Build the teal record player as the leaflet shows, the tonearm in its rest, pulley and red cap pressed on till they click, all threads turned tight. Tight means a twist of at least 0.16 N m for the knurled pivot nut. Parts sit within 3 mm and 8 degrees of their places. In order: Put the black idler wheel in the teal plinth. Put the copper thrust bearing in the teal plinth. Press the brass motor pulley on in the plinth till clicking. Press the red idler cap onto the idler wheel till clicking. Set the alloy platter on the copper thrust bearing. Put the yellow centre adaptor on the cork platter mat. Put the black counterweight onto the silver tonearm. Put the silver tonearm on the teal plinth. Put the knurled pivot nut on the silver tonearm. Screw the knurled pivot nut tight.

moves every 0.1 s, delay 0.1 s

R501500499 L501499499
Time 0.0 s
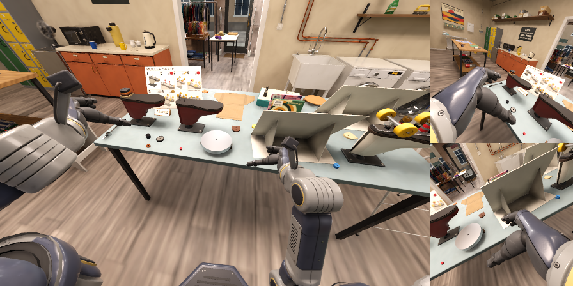C543 R542599332444558559575505566096t515488623i521606624m504606625r487607622l472604602e552638248 L429554331518555582587530460096t515512623i521394624m504394625r487393622l472396602e377567254

Lm500502500
Li498500500m500519499r500511501l500502501
Li496500500m500544485r500542494l502524507
Li495500500m501556462r502564467l506554496
Lm502542456r503552448l507562468
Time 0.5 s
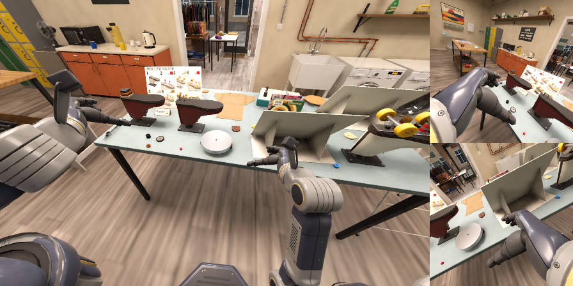C543 R542599332444558559575505566096t515488623i521606624m504606625r487607622l472604602e552638248 L429554331518555582587530460081t515512623i517394624m504438610r488436614l474422609e377567254

Li498500500m502518468r502525456l504538454
Ll502512462
Lm501501494r500500495l500500484
Lm500500495r500499495l501500495
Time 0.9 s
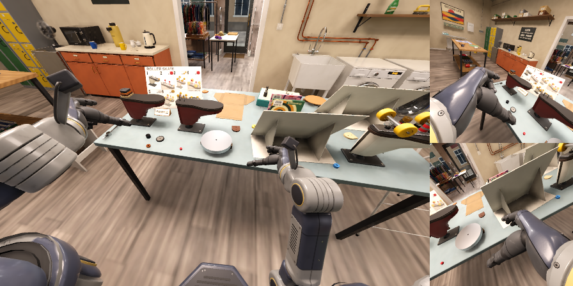C543 R542599332444558559575505566096t515488623i521606624m504606625r487607622l472604602e552638248 L429554331518555582587530460072t515512623i516395624m506456578r490461570l479461562e377567254

Rm500498500
Ri498500500m500481499r500489501l500498501
Ri496500500m500456485r500458494l502476507 Ll500500499
Ri495500500m502444462r502436467l506446496
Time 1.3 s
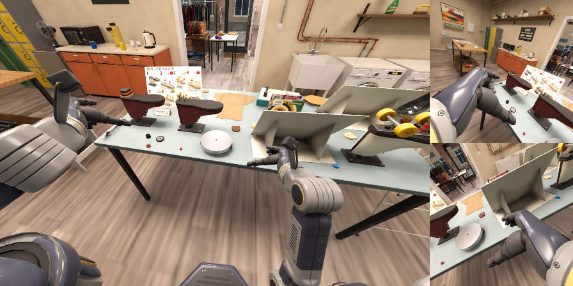C543 R542599332444558559575505566092t515488623i519606624m504585623r487591622l472598605e552638248 L429554331518555582587530460072t515512623i516395624m506456574r490460567l479461560e377567254

Rm502458456r503448447l507438468
Ri498500500m502481468r502475456l504462454
Rr501496479l502488462
Rm500499494l500500484
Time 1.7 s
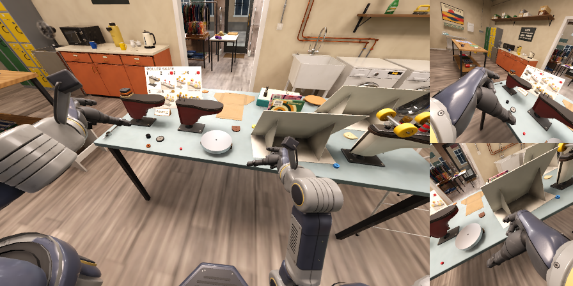C543 R542599332444558559575505566071t515488623i516605624m506543579r490539571l478539565e552638248 L429554331518555582587530460072t515512623i516395624m506456574r490460566l479461560e377567254

Rt500501500i500499500m500500495r500501495l501500494 Lt500499500i500501500
R502502496500498499500t500509501i499491501 L503505497499502501500t500491501i500509501
R505506491498495496500t500513501i500488501 L507514495497505502500t500489501i500512501
R508511486496493493500t500514500i500485496 L511524492494509503500t500486500i499516496
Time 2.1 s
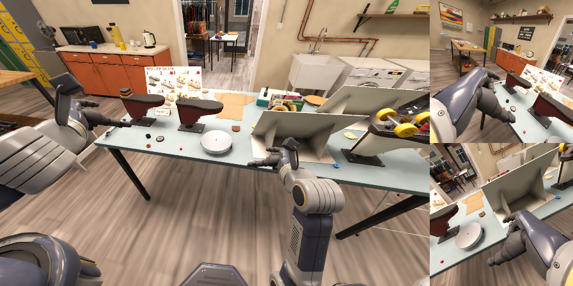C543 R543600331444561556572504569059t515496624i515597625m506543574r490540567l479539559e553638246 L430557330521557580585530457060t515505624i516403625m506456574r490460566l479461560e377570253

R510516482496490491500t500512494i500486490 L514533490492513504500t500488494i500514489e501525477
R512519480495488490500t500513486i501486483 L516536489491514504500t500487487i501513483e501525474
R512519479494487490500t501511484i501489487 L511525492494510503500t501488488i500505495
R509514484496491493500t501510488i501490493 L505510496t500488497i500509499m500501499r500500498l500500499
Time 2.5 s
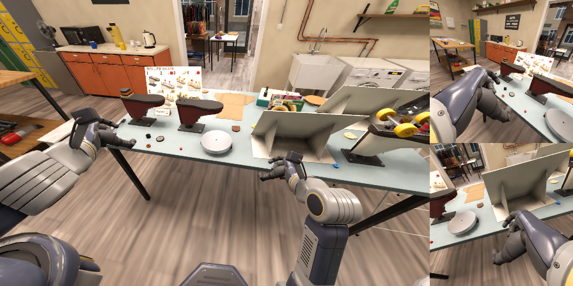C543 R547608322445573541560500580033t516513612i516578609m506543574r490540566l479539559e554639240 L436571326530566568574529439035t516488614i516420611m506456574r490460566l479461560e377580244

R505506493498496497500t500507496i499501500 L502501499t500498496i500501497m500501500r500500499l501500500
Rt500509497i501495498m500500499r500501498l500500499 Lt500495496i501505497
Rt500504499i500496499m500500501r500500499l500500501 Lt501488493i502510496m500500497r500499498l500499498
Rt501503499i501495499l500500501 Lt502479492i503519494m500500497r500500497l500500497
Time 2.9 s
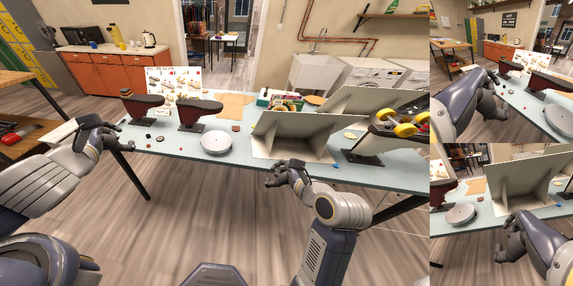C543 R548610320446575538557500582022t516521607i517573608m506543574r490540566l479539559e554639238 L436572326531567568574529439027t516482610i516424610m506457574r490460565l479461559e377580244

Rm500500501r500500501l500500501 Lt501485495i502514494m500500497r500500497l501500497
Rt500501500 L501499498t499512500i498488499m500500503r500500502l500500502
R501499498i500498500 L502499497m500500502r500500502l500500502
Rt500507498i501490497m500500497r500500498l500501498 Lm500500502r500500502
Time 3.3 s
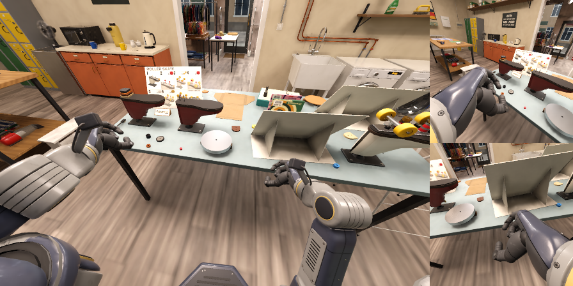C543 R548610320446575538557500582018t517523607i517570608m506543575r490540566l479539560e554639238 L436572326531567568574529439014t516474606i517431607m506457572r490460564l479461558e377580244

Rt500501500i499500500m500500499r500499500l501500500 Lm500500501r500500501l500500501
Ri499502500r500500501 Lt500502500r500500501
Rt500497501m500500502r500500501l500500501
L500498499
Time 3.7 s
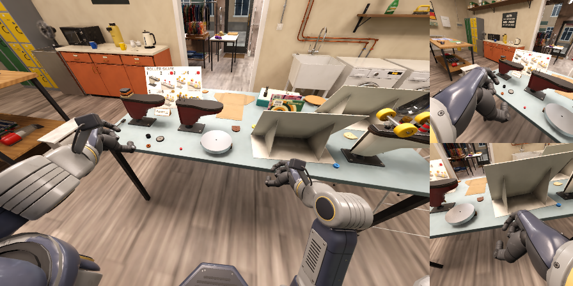C543 R548610320446575538557500582016t517525607i517569607m506543574r490540566l479539560e554639238 L436572326531567568574529439030t516484607i516422607m506457574r490460566l478461559e377580244

R501497499e500497498 L500495499e500496500
R501491499e500491498 L501490499e500491500
R501484499e500484499 L501484498500500500500e500484500
R501478499e500480501 L501479498e500479501
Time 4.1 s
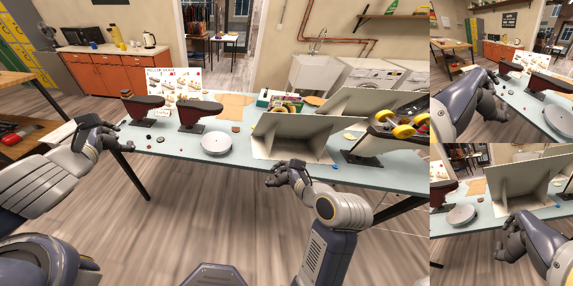C543 R548610320446575538557500582017t517524607i517570607m506543575r490540566l478539560e554640238 L436571326531567568574528439030t516484607i516422607m506457574r490460566l478461559e377581244

R500474499e500478505 L501474499e499475502
R500473499e500478507 L501473499e499474503
R501475499e500478505 L501474499e500476502
R501476499e500478502 L501476499e500477501
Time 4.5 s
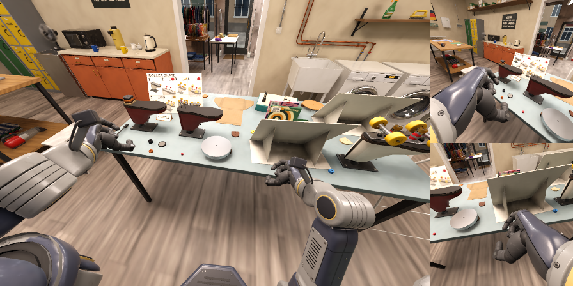C543 R548608320446575538557500582017t517524607i517570607m506543575r490540566l478539560e554639241 L436570326531567568574528439030t516484607i516422607m506457574r490460566l478461559e377578245

R501478499e500478499 L501477498e500479500
R501478498e500479499 L500477498e500479500
R501479498e500479499 L500478499e500479500
R500478499e500479500 L501479499e500479500
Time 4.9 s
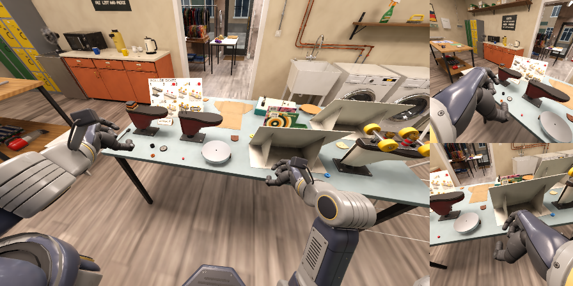C543 R549608320446575538557500582017t517524607i517570607m506543575r490540566l478539560e554639241 L436570326531567568574528439030t516484607i516422607m506457574r490460566l478461559e377578245

R500479500e499479499 L501479499e500479500
R501479499e499479498 L501479499e500479500
R501479498e500479498 L501478498e500479500
R501481499e500479495 L501480498e500481499
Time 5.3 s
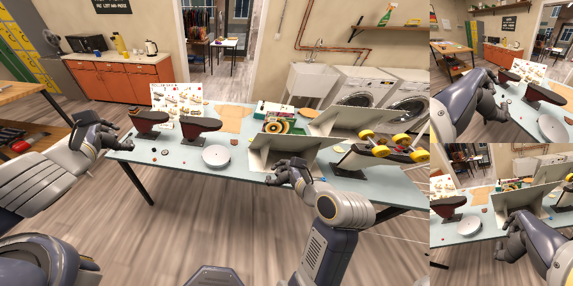C543 R548609320446575538557500582017t517524607i517570607m506543575r490540566l478539560e554640241 L436570326531567568574528439030t516484607i516422607m506457574r490460566l478461559e377580245

R501486499e500481490 L501486499e501485497
R501493499e500490492 L501493499
hold
hold
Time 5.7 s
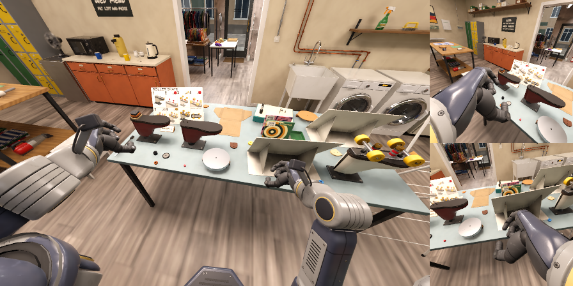C543 R548611320446575538557500582017t517524607i517570607m506543575r490540566l478539560e554639238 L436572326531567568574528439030t516484607i516422607m506457574r490460566l478461559e377580244

hold
hold
hold
B502502499
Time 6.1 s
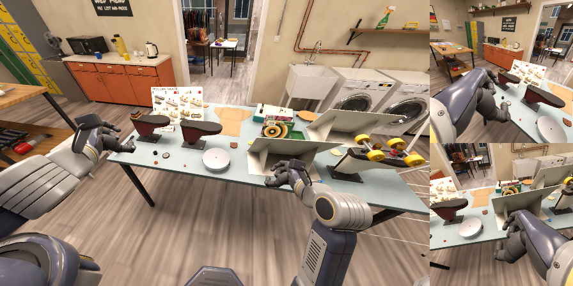C543 R548610320446575538557500582017t517524607i517570607m506543575r490540566l478539560e554639238 L436572326531567568574528439030t516484607i516422607m506457574r490460566l478461559e377580244

B508508498
B517516496
R498500502500500499500 B525524493
B532530491
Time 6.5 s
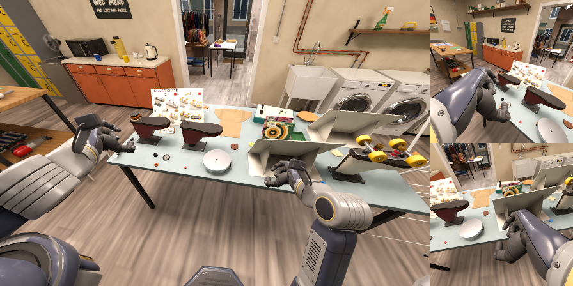C543 R548610321446574539557499582017t517524607i517570607m506543575r490540566l478539560e553639240 L436571326530567568574529439030t516484607i516422607m506457574r490460566l478461559e376580246

B537536490
B542540489
B545543488
B547545487
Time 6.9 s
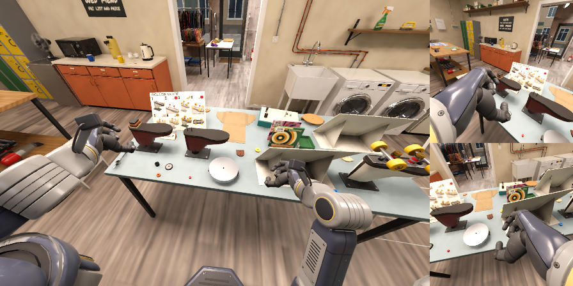C543 R548610320446575538557499582017t517524607i517570607m506543575r490540566l478539560e556639236 L436572326531567568574528439030t516484607i516422607m506457574r490460566l478461559e379580241

B547545487
L500499499 B546543488
B543541489
B539537489
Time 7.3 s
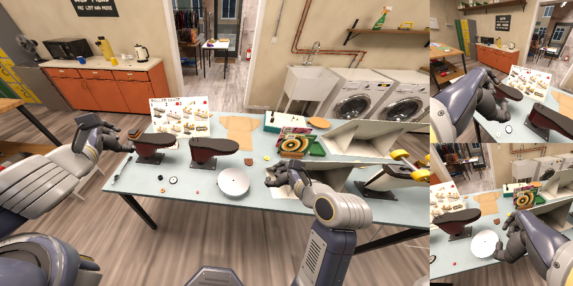C543 R549610320446575538557499582017t517524607i517570607m506543575r490540566l478539560e555639237 L436572326531567568574528439030t516484607i516422607m506457574r490460566l478461559e378580243

R502499497 B533532491
B526525493
B519518495
B511510497
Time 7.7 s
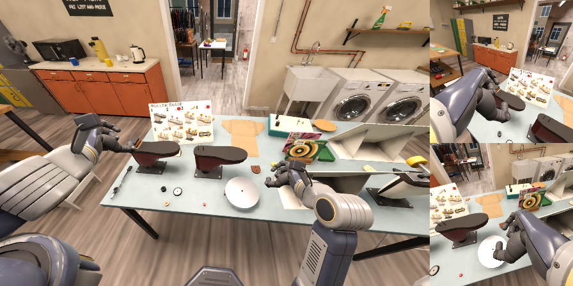C544 R549610319446575538557499582017t517524607i517570607m506543575r490540566l478539560e555639236 L437572325531567568574528439030t516484607i516422607m506457574r490460566l478461559e378579243

hold
hold
hold
hold
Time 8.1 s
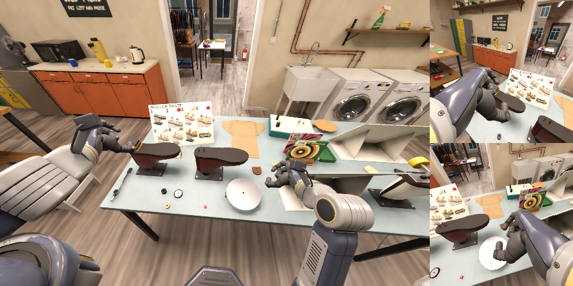C543 R549610320446575539557499582017t517524607i517570607m506543575r490540566l478539560e554639238 L436571325531567568574529439030t516484607i516422607m506457574r490460566l478461559e377580244

hold
hold
hold
hold
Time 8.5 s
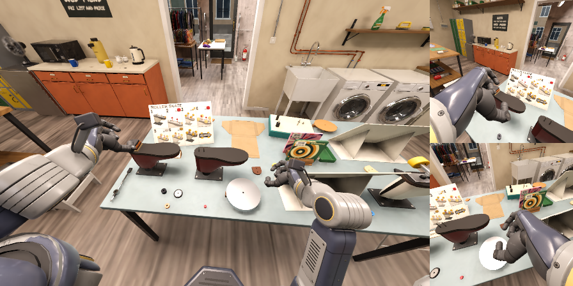C543 R548610320446575538557499582017t517524607i517570607m506543575r490540566l478539560e554639238 L436572326531567568574528439030t516484607i516422607m506457574r490460566l478461559e377580243

hold
hold
L501501499
hold
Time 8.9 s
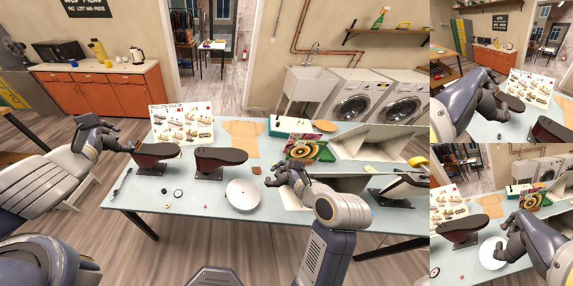C543 R548610320446575538557499582017t517524607i517570607m506543575r490540566l478539560e554639238 L436572326531567568574528439030t516484607i516422607m506457574r490460566l478461559e377580244

hold
hold
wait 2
L501498500500501501500
L502497501501502501500e502506504
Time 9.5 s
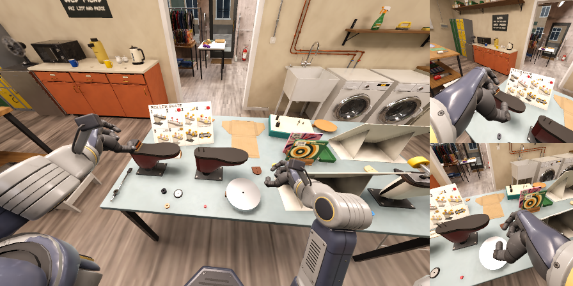C543 R548610320446575538557499582017t517524607i517570607m506543575r490540566l478539560e554639238 L436572326531567568574528439030t516484607i516422607m506457574r490460566l478461559e377580244

L503496503502503501500e504513507
L503495505502503501500e504517509
L504494506503504502500e507520511
L504494507504504502500e509525512
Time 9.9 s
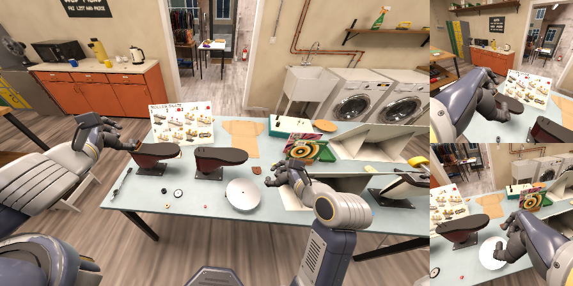C543 R548610320446575538557499582017t517524607i517570607m506543575r490540566l478539560e554639238 L437570328533566568570531436030t516484607i516422607m506457574r490460566l478461559e379587247

L503495508504504502500e513529514
L502496509503505503500e517533515
L501499510503505504500e521535515
L500502511503504504500e524536514
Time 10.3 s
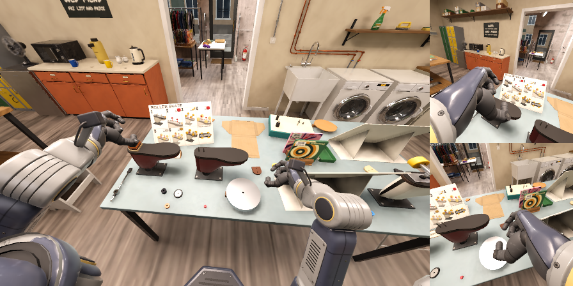C543 R548610320446575538557499582017t517524607i517570607m506543575r490540566l478539560e554639238 L438569332535564569565536433030t516484607i516422607m506457574r490460566l478461559e384597252

L500506511502503504500e528537513
L499510512501503504500e533537511
L499516512499503505500e537537508
L499523512497502506500e541535505
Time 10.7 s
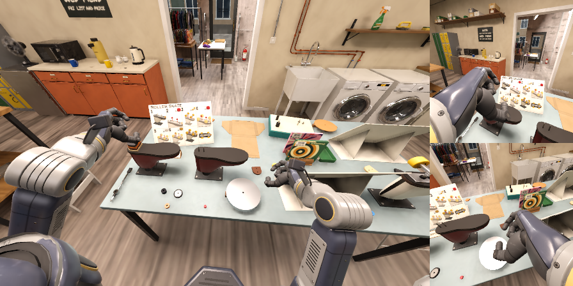C543 R548610320446575538557499582017t517524607i517570607m506543575r490540566l478539560e554639238 L437572338535565568558542430030t516484607i516422607m506457574r490460566l478461559e400617258

L500530510495502507500e543534501
L501536508493503508500e545531496
L503542506492504508500e545527491
L506547503490504509500e545523487
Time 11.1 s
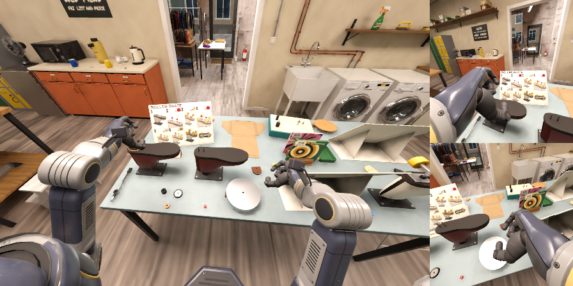C543 R548610320446575538557499582017t517524607i517570607m506543575r490540566l478539560e554639238 L437587343530574560550541424030t516484607i516422607m506457574r490460566l478461559e419631257

L508551499488505510500e544519484
L510553495487506510500e542515480
L512555491486507510500e538512478
L513554487486508510500e534508476
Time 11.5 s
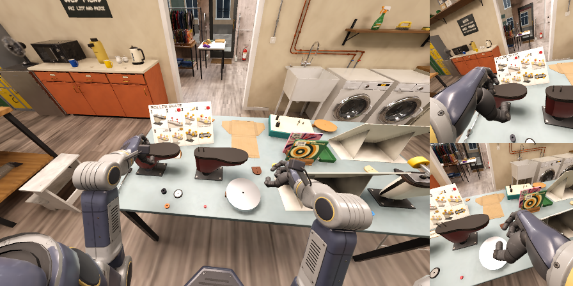C543 R548610320446575538557499582017t517524607i517570607m506543575r490540566l478539560e554639238 L440611341523587543538532413030t516484607i516422607m506457574r490460566l478461559e438638248

L514552483486509510500e531505475
L514549480487510509500
L514545478487510509500
L512539477488509508500
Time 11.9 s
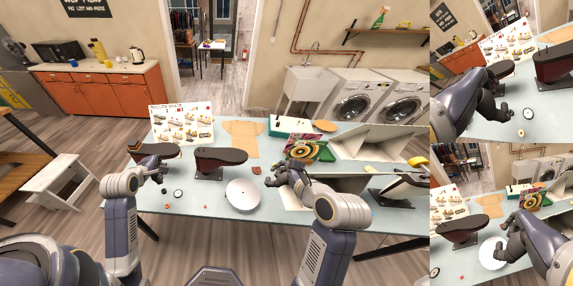C543 R548610320446575538557499582017t517524607i517570607m506543575r490540566l478539560e554639238 L446634333514597521521518404030t516484607i516422607m506457574r490460566l478461559e451639237

L511534478490509507500
L509528480491508506500
L507522483493507505500
L505516487495505503500
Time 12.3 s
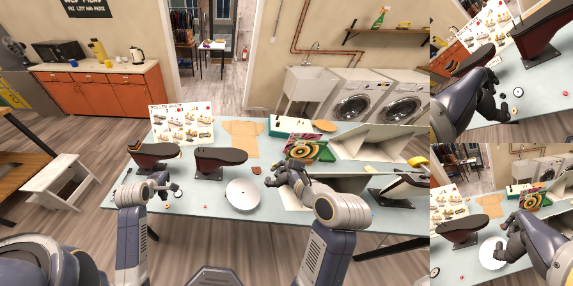C543 R548610320446575538557499582017t517524607i517570607m506543575r490540566l478539560e554639238 L450648324506600505507504400030t516484607i516422607m506457574r490460566l478461559e457638229

L503510492496503502500e499499495
L501504496e496500499
hold
hold
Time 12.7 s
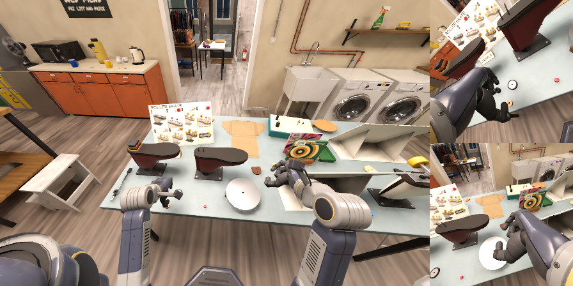C543 R548610320446575538557499582017t517524607i517570607m506543575r490540566l478539560e554639238 L451652321503600500503500400030t516484607i516422607m506457574r490460566l478461559e457637228

hold
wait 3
L499500500
hold
hold
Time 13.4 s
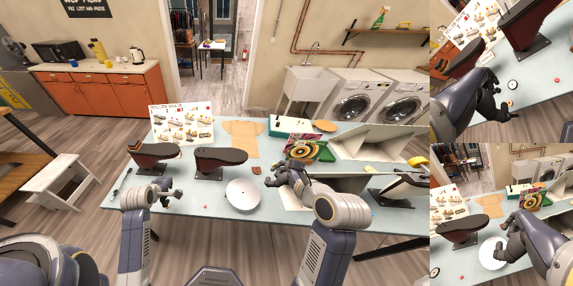C543 R548610320446575538557499582017t517524607i517570607m506543575r490540566l478539560e554639238 L451652321503600500503500400030t516484607i516422607m506457574r490460566l478461559e457637228

L500501499
L499508502
L498518505
L498529509
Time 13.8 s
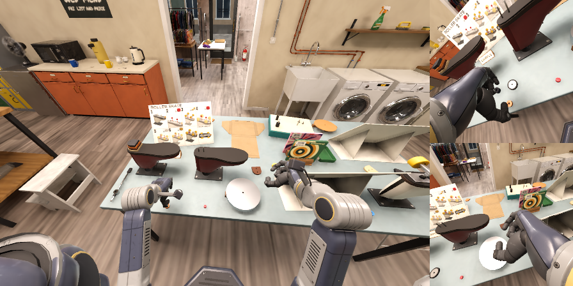C543 R548610320446575538557499582017t517524607i517570607m506543575r490540566l478539560e554639238 L450656323503600500504500400030t516484607i516422607m506457574r490460566l478461559e458637227

L498536513
L499537515
L499533516
L499525514
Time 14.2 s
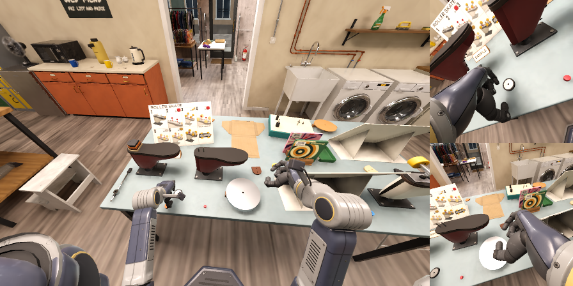C543 R548610320446575538557499582017t517524607i517570607m506543575r490540566l478539560e554639238 L450672329503600499503499400030t516484607i516422607m506457574r490460566l478461559e457638229

L500516509
L500508504
L500501501501500500500
L500499499
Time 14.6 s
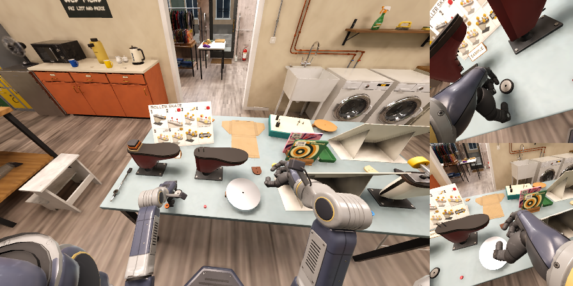C543 R548610320446575538557499582017t517524607i517570607m506543575r490540566l478539560e554639238 L450677332503600500503500400030t516484607i516422607m506457574r490460566l478461559e456638230

hold
L500500500
L501504505
L503509510
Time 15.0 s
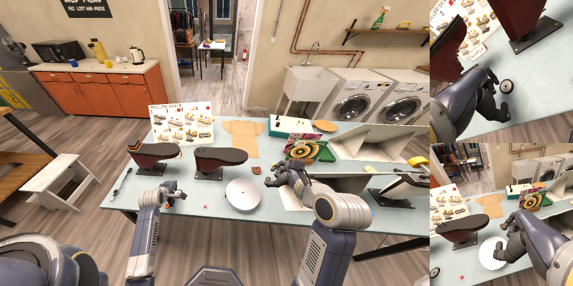C543 R548610320446575538557499582017t517524607i517570607m506543575r490540566l478539560e554639238 L450677333503600500503500400030t516484607i516422607m506457574r490460566l478461559e455638231

L504512512
L504513512
L502512508
L501509503
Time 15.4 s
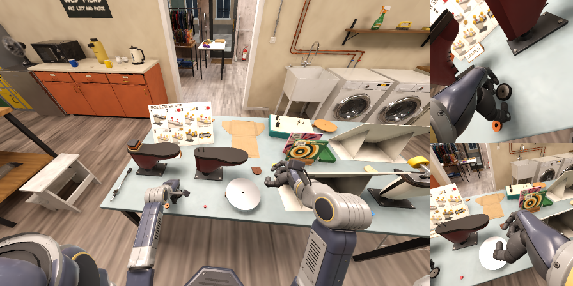C543 R548610320446575538557499582017t517524607i517570607m506543575r490540566l478539560e554639238 L451683338503600500503500400030t516484607i516422607m506457574r490460566l478461559e452639235

L501505500
hold
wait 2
L500500499
L500501499
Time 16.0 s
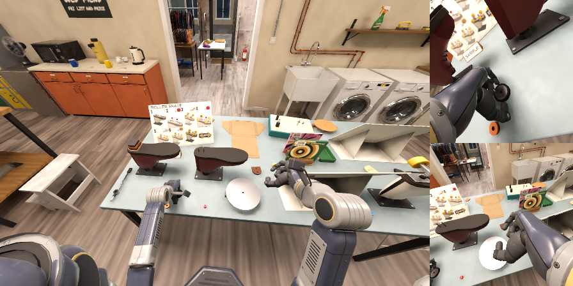C543 R548610320446575538557499582017t517524607i517570607m506543575r490540566l478539560e554639238 L452684339503600500503500400030t516484607i516422607m506457574r490460566l478461559e452639235

L500502499
hold
L500501499
L500502499
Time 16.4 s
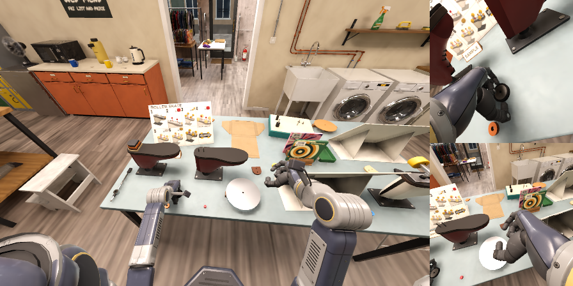C543 R548610320446575538557499582017t517524607i517570607m506543575r490540566l478539560e554639238 L452685339503600500503500400030t516484607i516422607m506457574r490460566l478461559e452639235

L500502499
L500502499
L500503499i500499501
L500503498
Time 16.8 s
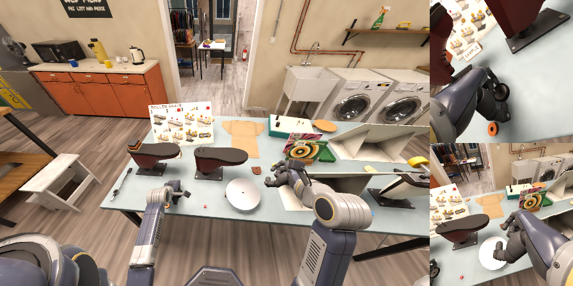C543 R548610320446575538557499582017t517524607i517570607m506543575r490540566l478539560e554639238 L452685339503600501503500400030t516484607i516422607m506457574r490460566l478461559e452639235

L500504498
L500500499500500500500
Li499499502
L500500499499500500500
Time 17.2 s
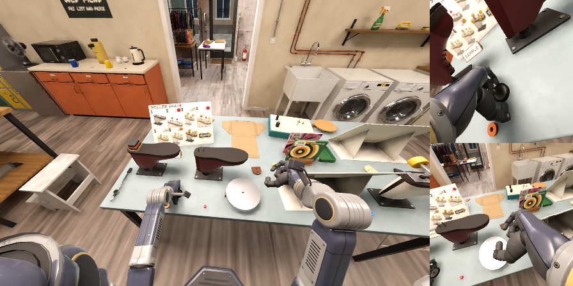C543 R548610320446575538557499582017t517524607i517570607m506543575r490540566l478539560e554639238 L452685339503600501503501400030t516484607i516422607m506457574r490460566l478461559e452639235

Li499498502
hold
hold
Lt500499500i500499501
Lt501495499i501504500
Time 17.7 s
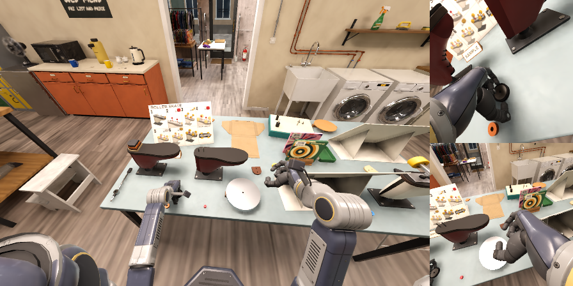C543 R548610320446575538557499582017t517524607i517570607m506543575r490540566l478539560e554639238 L452685339504600501503501400030t516484607i516422608m506457574r490460566l478461559e452639235

hold
Lt501495500
Lt500496500i500505500
Li500505500
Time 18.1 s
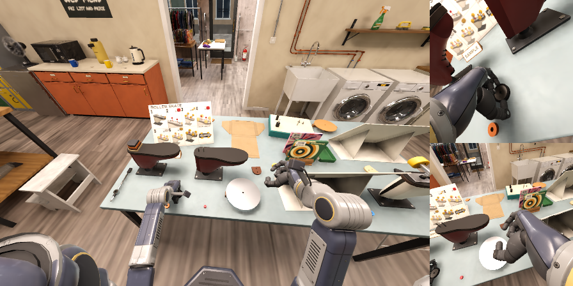C543 R548610320446575538557499582017t517524607i517570607m506543575r490540566l478539560e554639238 L452685339504600501504501400023t517479607i517426607m506457574r490460566l478461559e452639235

Lt499503500
L500501499t500504500i501505500
L500502499i500505501
Li500504501
